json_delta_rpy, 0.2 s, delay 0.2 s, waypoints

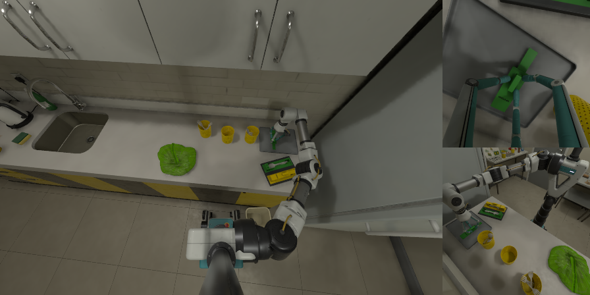R 675 -414 25, 0 0 -100, 10 99 0, 31, tips 0 -22 200, 19 11 200, -19 11 199. Base. Camera 65 -10 1004, 48 0 -88, 0 -100 -1

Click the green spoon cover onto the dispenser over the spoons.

{"arm": {"position": {"x": 0.0, "y": -0.2, "z": -0.7}, "rotation": {"roll": -0.2, "pitch": 0.1, "yaw": -0.1}, "grip": 0.12, "thumb": {"thumb_x": 0.0, "thumb_y": 6.0, "thumb_z": 0.0}, "index": {"index_x": -5.0, "index_y": -3.0, "index_z": -0.1}, "middle": {"middle_x": 4.0, "middle_y": -2.0, "middle_z": 0.0}}, "base": {"forward": 0.4, "left": -0.1, "turn_left": 0.0}}
